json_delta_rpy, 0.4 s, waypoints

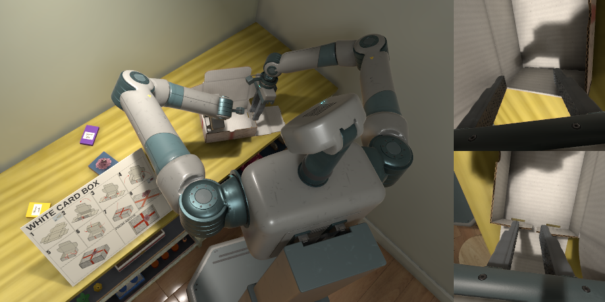R 592 -144 72, -11 19 -98, 99 -8 -13, 35. L 625 47 77, 50 1 -87, -86 7 -50, 80. Base. Camera -229 350 1367, 45 -22 -86, -30 -95 8

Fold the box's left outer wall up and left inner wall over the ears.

{"right": {"position": {"x": -0.2, "y": -1.1, "z": -15.6}, "rotation": {"roll": -0.5, "pitch": 0.0, "yaw": -0.1}, "grip": 0.31}, "left": {"position": {"x": 3.3, "y": 13.6, "z": -4.7}, "rotation": {"roll": 0.0, "pitch": 0.0, "yaw": 5.5}}}
